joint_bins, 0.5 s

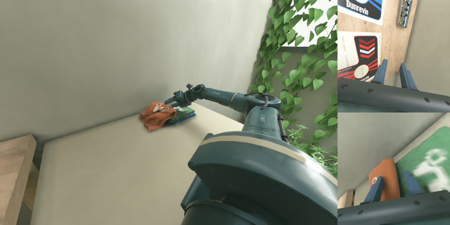R joints 93 96 -100 69 -40 40 -14, 473 -669 80, 85 10 -51, -28 -74 -61, 50. L joints 135 72 -116 120 83 -53 -60, 512 263 222, 75 -26 -61, 54 -28 79, 30. Torso joints 267. Base. Head -56 28. Camera 80 -76 403, 49 -73 -47, -83 -56 0

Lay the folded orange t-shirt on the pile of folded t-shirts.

124 128 125 137 129 118 130 48 128 128 128 128 128 128 128 69 128 128 128 128 128 128
